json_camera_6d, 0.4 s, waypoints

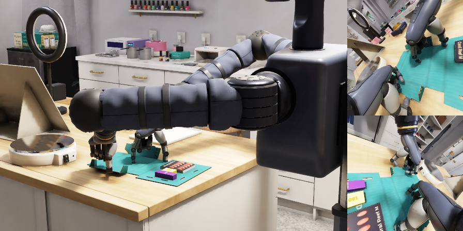R -76 133 1721, 0 97 24, -99 3 -12, 55, tips 13 -3 124, 13 91 125, 6 44 67, -9 40 59, -21 40 54. L -185 155 1649, 0 96 28, 20 28 -94, 26, tips 12 -15 108, 17 -69 106, 6 -44 72, -10 -40 63, -21 -39 57. Base. Camera 538, -2 -97 -23
{"right": {"position": [-0.076, 0.133, 1.721], "rotation": [0.121, 0.235, -0.964, -0.993, 0.031, -0.117], "gripper": 0.055, "thumb": [0.013, -0.003, 0.124], "index": [0.013, 0.091, 0.125], "middle": [0.006, 0.044, 0.067], "ring": [-0.009, 0.040, 0.059], "little": [-0.021, 0.040, 0.054]}, "left": {"position": [-0.185, 0.155, 1.649], "rotation": [0.979, -0.057, 0.195, 0.203, 0.278, -0.939], "gripper": 0.026, "thumb": [0.012, -0.015, 0.108], "index": [0.017, -0.069, 0.106], "middle": [0.006, -0.044, 0.072], "ring": [-0.010, -0.040, 0.063], "little": [-0.021, -0.039, 0.057]}, "base": [0.000, 0.000, 0.000]}

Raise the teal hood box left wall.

{"right": {"position": [-0.071, 0.156, 1.729], "rotation": [0.121, 0.228, -0.966, -0.992, 0.059, -0.110], "gripper": 0.040, "thumb": [0.015, 0.003, 0.125], "index": [0.015, 0.091, 0.126], "middle": [0.006, 0.044, 0.070], "ring": [-0.010, 0.041, 0.062], "little": [-0.021, 0.040, 0.056]}, "left": {"position": [-0.178, 0.138, 1.662], "rotation": [0.978, -0.062, 0.199, 0.208, 0.282, -0.936], "gripper": 0.025, "thumb": [0.020, -0.019, 0.105], "index": [0.016, -0.076, 0.108], "middle": [0.006, -0.044, 0.074], "ring": [-0.010, -0.040, 0.066], "little": [-0.021, -0.039, 0.059]}, "base": [0.000, 0.000, 0.000]}
